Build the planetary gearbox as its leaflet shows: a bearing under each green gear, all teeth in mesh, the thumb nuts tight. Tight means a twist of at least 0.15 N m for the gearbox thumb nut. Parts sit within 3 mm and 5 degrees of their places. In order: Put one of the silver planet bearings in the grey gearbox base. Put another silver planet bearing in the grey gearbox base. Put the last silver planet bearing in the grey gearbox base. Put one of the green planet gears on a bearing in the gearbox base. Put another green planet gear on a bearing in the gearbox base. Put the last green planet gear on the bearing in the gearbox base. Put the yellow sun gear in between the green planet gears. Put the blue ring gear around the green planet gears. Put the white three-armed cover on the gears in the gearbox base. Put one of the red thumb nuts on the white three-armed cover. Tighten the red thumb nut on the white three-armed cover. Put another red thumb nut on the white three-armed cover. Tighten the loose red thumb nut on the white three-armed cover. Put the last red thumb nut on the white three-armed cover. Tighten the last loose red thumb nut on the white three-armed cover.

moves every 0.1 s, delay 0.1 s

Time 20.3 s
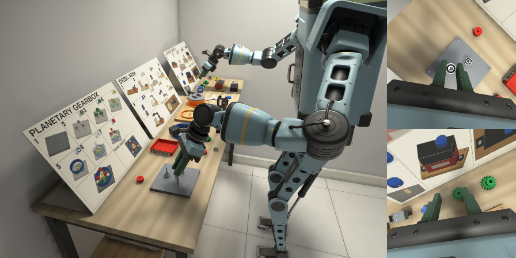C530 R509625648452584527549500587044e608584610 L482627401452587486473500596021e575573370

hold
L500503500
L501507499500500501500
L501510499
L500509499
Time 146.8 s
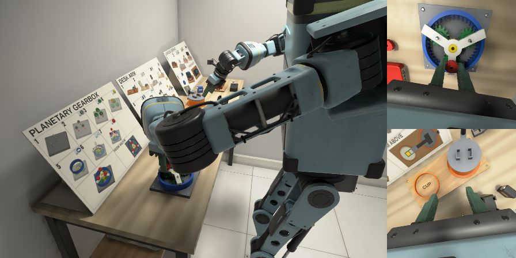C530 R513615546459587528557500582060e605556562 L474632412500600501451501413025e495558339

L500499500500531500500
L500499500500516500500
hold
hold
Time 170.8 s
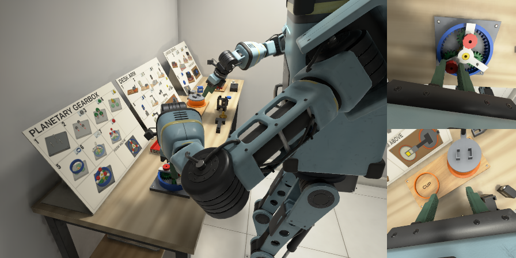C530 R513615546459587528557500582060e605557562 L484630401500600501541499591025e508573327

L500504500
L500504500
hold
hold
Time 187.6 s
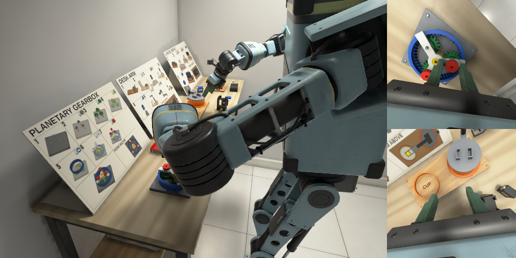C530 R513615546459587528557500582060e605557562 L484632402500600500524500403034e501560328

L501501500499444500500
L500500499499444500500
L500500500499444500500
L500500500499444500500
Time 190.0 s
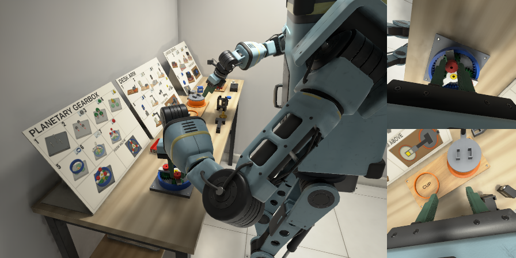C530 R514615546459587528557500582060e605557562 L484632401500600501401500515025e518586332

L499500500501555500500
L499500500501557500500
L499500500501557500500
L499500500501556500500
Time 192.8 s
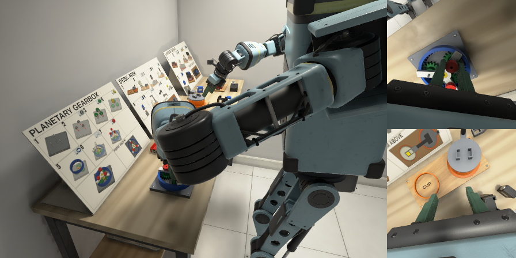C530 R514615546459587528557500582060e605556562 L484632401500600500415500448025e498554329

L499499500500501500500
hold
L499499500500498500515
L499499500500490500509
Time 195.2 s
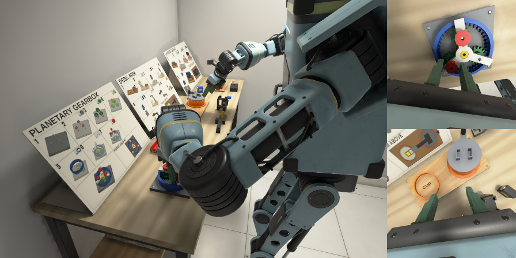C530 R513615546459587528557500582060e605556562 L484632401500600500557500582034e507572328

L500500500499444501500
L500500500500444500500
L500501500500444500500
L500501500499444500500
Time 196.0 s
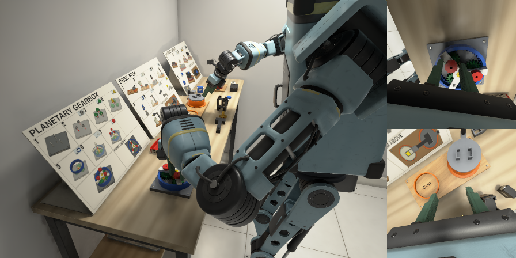C530 R513615546459587528557500582060e605556562 L484632401500600501413500549034e515583330

L500500500500471500478
L500500500500493500500
L500500500500513500500
L499500500500532500500
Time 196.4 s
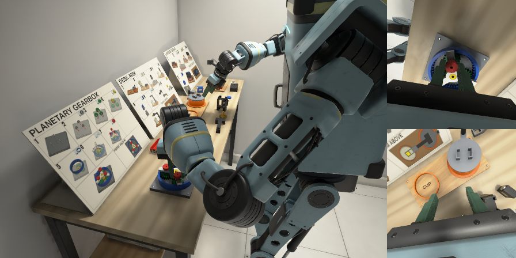C530 R514615546459587528557500582060e605557562 L484632401500600501400500508025e518587332

L499500500500545500500
L499500500501550500500
L499500500501551500500
L499500500501552500500
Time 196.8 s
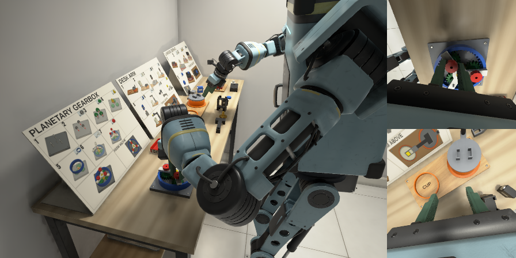C530 R514615546459587528557500582060e605556562 L484632401500600500421500562025e514582330

L499500500501551500500
L499500500501551500500
L499500500501551501500
L499500500501551501500
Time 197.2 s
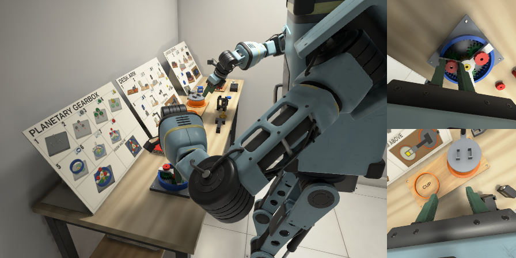C530 R514615546459587528557500582060e605557562 L484632401500600500485500599025e511577329

L499500501501551500500
L499500501501551500500
L499500501501551500500e492486497
L499500500501551500500
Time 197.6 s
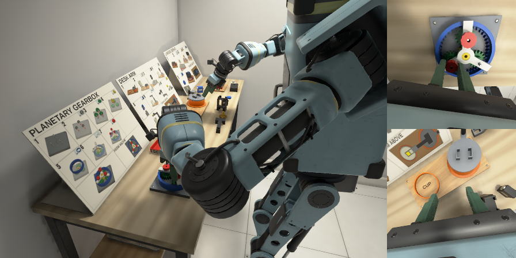C530 R514615546459587528557500582060e605557562 L484632401500600500558501582025e508572328

L499500501501551499500
L499500501501551499500
L499500501501551500500
L499499501501551500500
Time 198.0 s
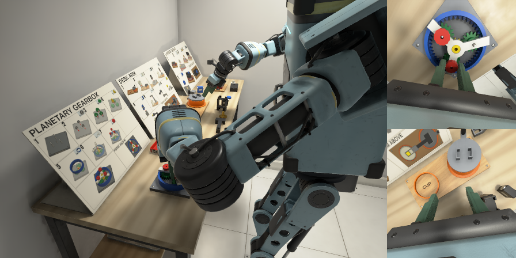C530 R514615546459587528557500582060e605557562 L484632401500600500598500520025e505567327

L499499501501551500500
L499499501501551499500
L499499501501549499500
L499499501501541500500
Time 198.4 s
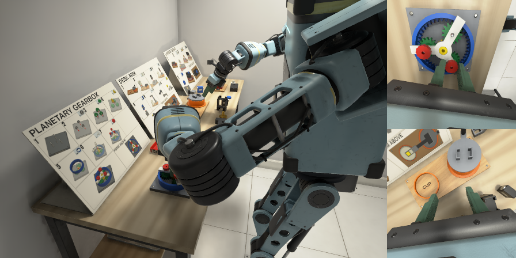C530 R513615546459587528557500582060e605557562 L484632401500600500585500447025e503563327

L499499501501530500500
L499499501501516500500
hold
hold
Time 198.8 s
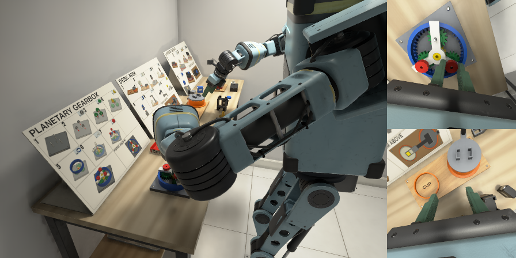C530 R513615546459587528557500582060e605556562 L484632401500600500553500415025e502561327

L499499501500508500500
L499499501500517500500
L499499501501520500500
L499499501501520500500
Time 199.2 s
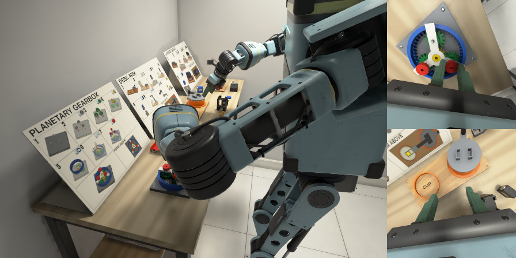C530 R513615546459587528557500582060e605556562 L484632401500600500541500409025e501561327

L499499501501520501500
L499499501501520501500
L499499501501521500500
L499499501500521500500
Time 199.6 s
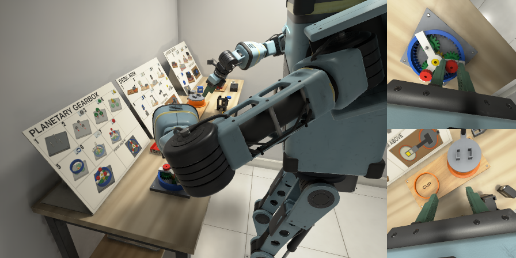C530 R513615546459587528557500582060e605556562 L484632401500600500513500401025e501559327

L499499501500521500500e496493501
L500499501501521500500
L500499501501520500500
L500499500500519500500
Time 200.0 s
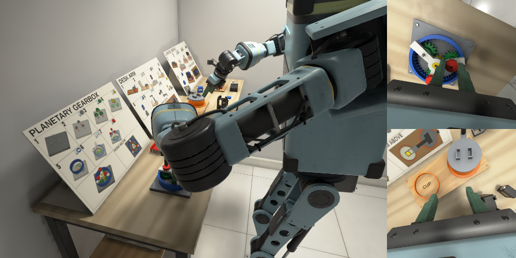C530 R513616546459587528557500582060e605557562 L484632401500600500482500402025e499557328

L500499500500512500500
hold
hold
hold
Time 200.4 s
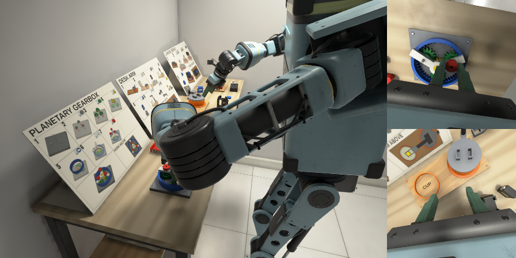C530 R513615546459587528557500582060e605557563 L484632401500600501465501406025e499556328

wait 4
L501499500500508500500
L501499500500516500500
L500499500500520500500
L500499500500519500500
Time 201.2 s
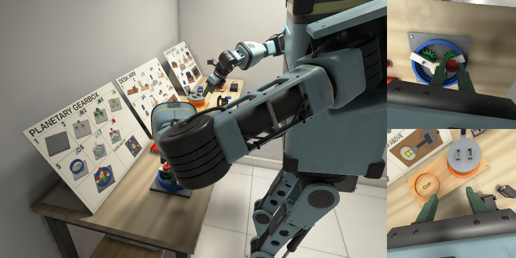C530 R513615546459587528557500582060e605557563 L484632401500600500456500410025e499556328

L500499500500512500500
hold
hold
L500499500500507500500
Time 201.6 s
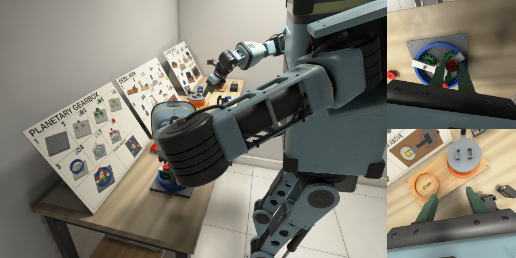C530 R513615546459587528557500582060e605557563 L484632402500600500441500419025e499555328

L500499500500513500500
L500499500500510500500
hold
hold
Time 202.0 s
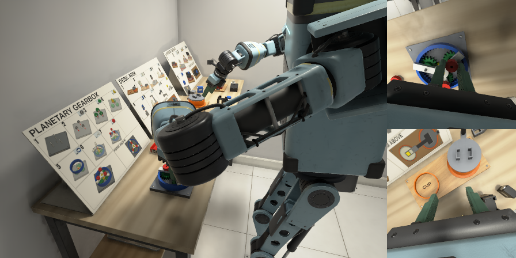C530 R513615546459587528557500582060e605557563 L484632402500600500432500427025e498555328

L500499500500501500515
L500499500500501500509
hold
hold
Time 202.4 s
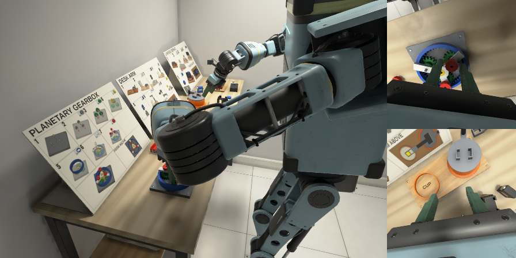C530 R513615546459587528557500582060e605557562 L484631402500600500431500428038e498555329

L500500499500498500500
L500500499500491500500
L500500500500481500500
L500500500500467500500
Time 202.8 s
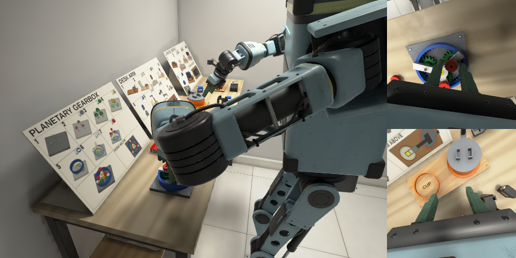C530 R513615546459587528557500582060e605557562 L484631401500600500435500424034e498555328

L500500500500455500500
L500500500499450500500
L500500500499449500500
L501501501499448500500
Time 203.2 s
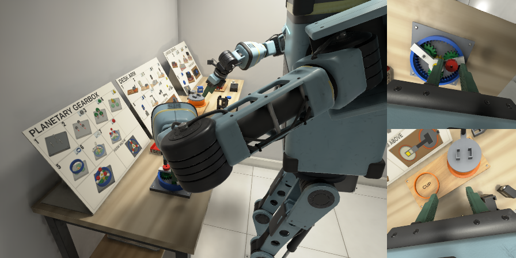C530 R513615546459587528557500582060e605557562 L484631401500600500489500401034e500558328

L500500500500448500500
L500500500500448501500
L500500500499449500500
L500500500499449500500
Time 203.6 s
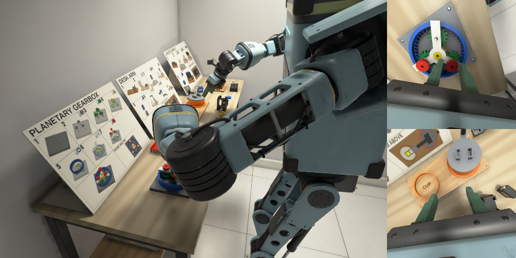C530 R513615546459587528557500582060e605557563 L484631401500600501562501421034e502562327

L500500500499449500500e504506500
L500500500499448500500
L500500500500448500500
L501501500500449500500
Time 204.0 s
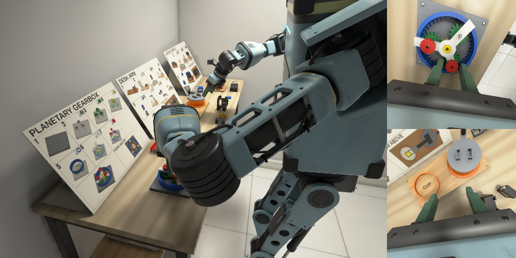C530 R513615546459587528557500582060e605556562 L484631402500600500599500486034e504565327

L500500500499450501500
L500500500499459500500
L500499500500470500500
L499492501500484500500
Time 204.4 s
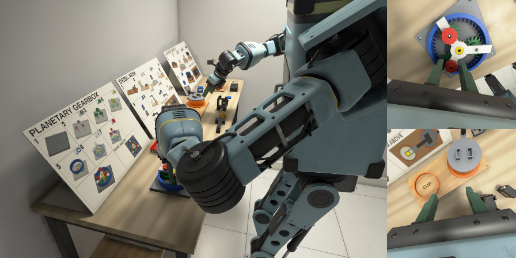C530 R513615546459587528557500582060e605557562 L484631401500600500585500553034e506569327

L500485503500494500504
L502480513500495500500
L503479525500491500503
L504485537499490500500
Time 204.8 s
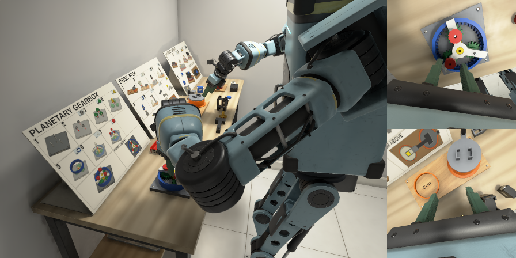C530 R513615546459587528557500582060e605556562 L484626404500600501574499567038e505569328

L505494544499490500503
L506499548499490500500
L506500548500490500504
L506500548500489500500
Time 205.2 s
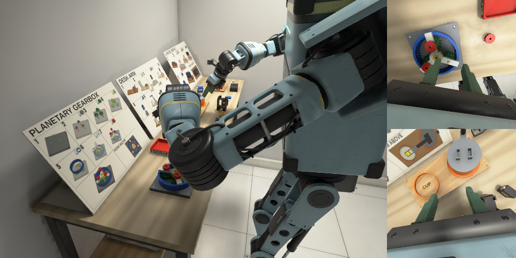C530 R513615546459587528557500582060e605557562 L486622421500600500563500578044e501571345

L505502546500489501500
L504512539500489501500
L504521530500490500500
L503522518500493500500
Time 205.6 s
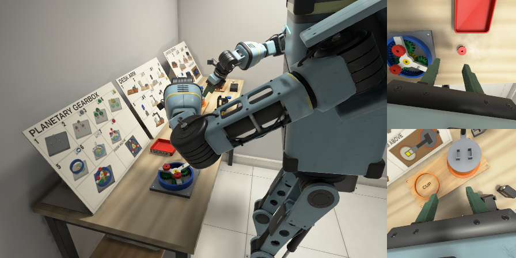C530 R513615546459587528557500582060e605557562 L488624441500600500549500587048e500574364

L501517509501495501504
L500509503
hold
L500500500
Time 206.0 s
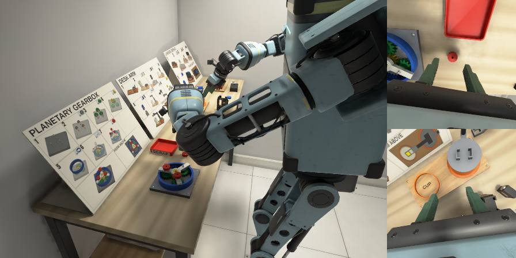C530 R513615546459587528557500582060e605557562 L489631446500600500542500591052e503577369

hold
hold
L500500500500500500503
hold
L500500500500500500494
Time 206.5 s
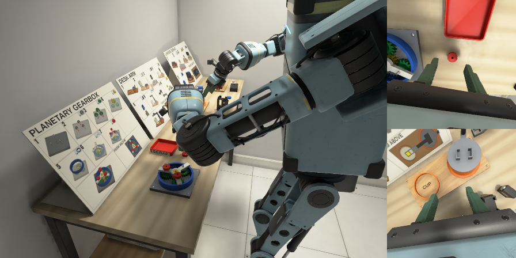C530 R513615546459587528557500582060e605556562 L489631446499600500542500591055e503577369

hold
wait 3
L499501500
hold
L500500500
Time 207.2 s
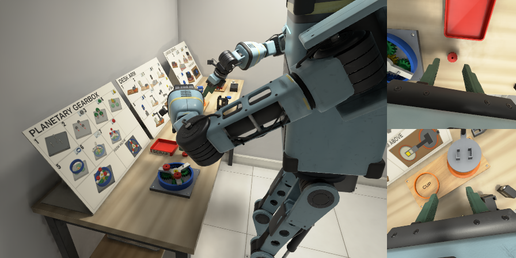C530 R513615546459587528557500582060e605556562 L488631446499600500542500591049e503577369

hold
hold
L500509500500501499490
L500518501499502499486
L501521501
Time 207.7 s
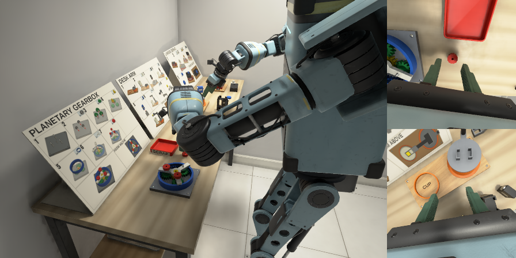C530 R513615546459587528557500582060e605556562 L488634446500600500543500590036e503577369

L501518501500501500500
L500517500
L500514500
L500508500
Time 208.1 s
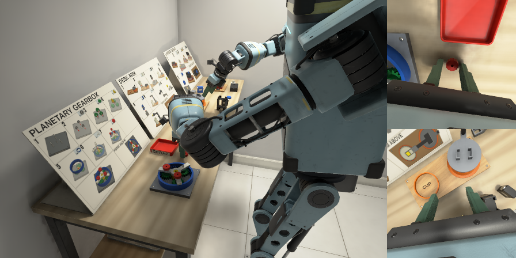C530 R513615546459587528557500582060e605557562 L488642446500600500544500590035e505580371

hold
hold
L500500500500500500477
hold
hold
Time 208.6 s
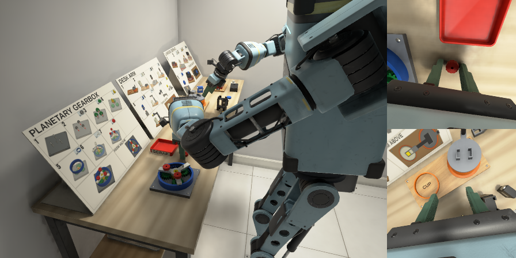C530 R513615546459587528557500582060e605556562 L488643446500600500544500590031e505581371

hold
hold
hold
L500491500
L500481499
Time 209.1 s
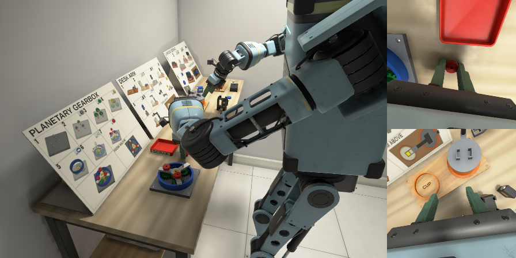C530 R513615546459587528557500582060e605556562 L489643446500600500544500590025e505581371

L499469496
L500463490500501500500
L499467475500502500500
L499478460500503499500
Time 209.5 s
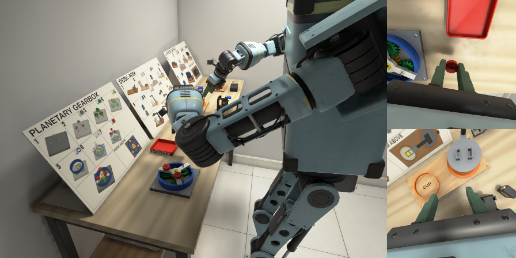C530 R513615546459587528557500582060e605556562 L489629443500600500545500589025e502577368

L498489454500503499500
L499497455
L500502463499502500500
L499505471
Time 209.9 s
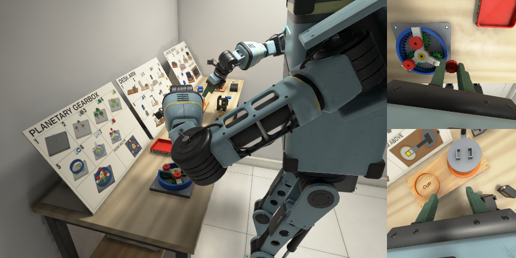C530 R513615546459587528557500582060e605556562 L488625424500600500548500588025e501574350

L499506478500501500500
L499506483500501500500
L500504491
hold
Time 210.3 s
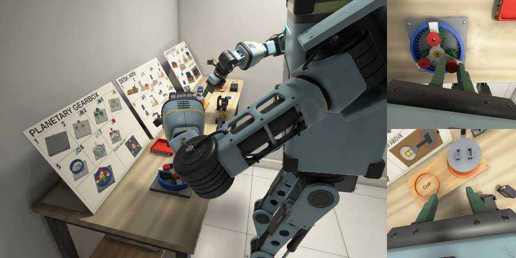C530 R513615546459587528557500582060e605556562 L488628415500600500550500587025e503574340

L500500500
hold
hold
L500501500
L499502501
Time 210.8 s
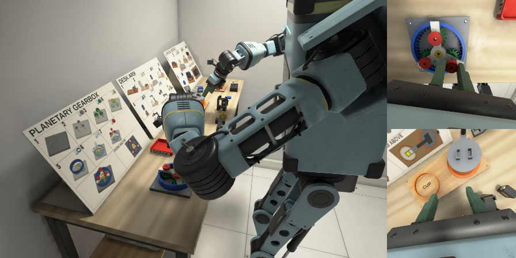C530 R513615546459587528557500582060e605556562 L488628415500600500550500587025e504574339

L500503501
L500503500
L500504500
L500505500
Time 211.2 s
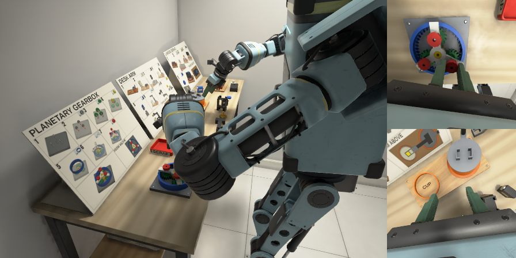C530 R513615546459587528557500582060e605556562 L488629415500600500550500587025e504574340

L500505500
L500504500
L500503500
L500504500
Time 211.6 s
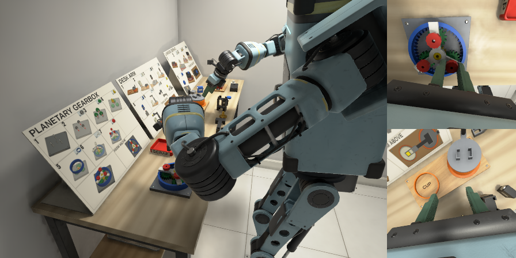C530 R513615546459587528557500582060e605556562 L488631415500600500550500587025e504575340

hold
hold
hold
L499500501501509500500
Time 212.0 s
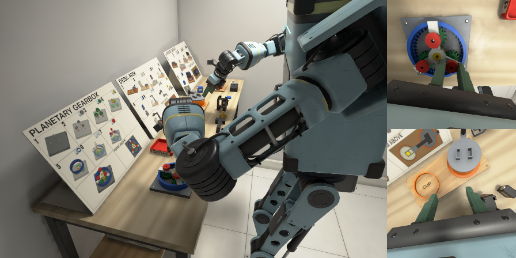C530 R514615546459587528557500582060e605557562 L488632415500600500550500587025e505575340

L499500501501519500500
L499500501501533500500
L499500501501545500500
L499500501502551499500
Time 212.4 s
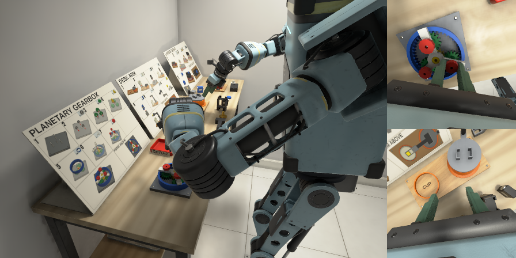C530 R514615546459587528557500582060e605557562 L488632415500600499577501564025e503573340

L500500501502552499500
L500500501502553499500
L500500501501553499500
L500500501501552499500
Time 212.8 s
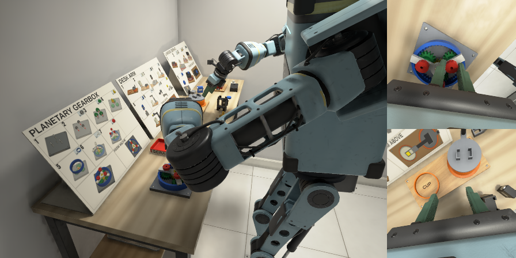C530 R513615546459587528557500582060e605556562 L488632415500600500600500492025e500568339

L500500501501551499500
L500500501501552499500
L501499501501552499500
L501499501501551499500
